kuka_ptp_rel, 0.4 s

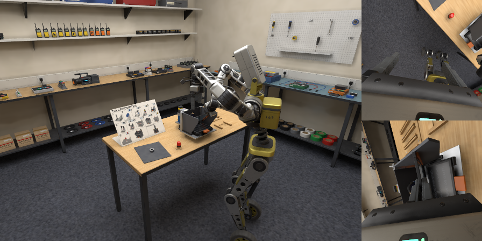R joints 125 2 -131 116 -90 86 -132, 406 -140 205, 42 -61 -67, -63 33 -70, 6. L joints 154 57 -120 101 -54 109 -139, 350 300 437, 0 0 -100, 0 -100 0, 110. Torso joints 433. Base. Camera -51 1502 874, 36 -85 -39, -92 -38 -1

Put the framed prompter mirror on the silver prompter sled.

R: PTP_REL {A1 -1.79, A2 0.16, A3 -1.93, A4 -1.71, A5 -2.07, A6 -1.22, A7 -0.59}
R: GRIP(0.0)
L: PTP_REL {A1 -0.08, A2 -0.08, A3 -0.02, A4 -0.09, A5 -0.01, A6 -0.04, A7 -0.05}
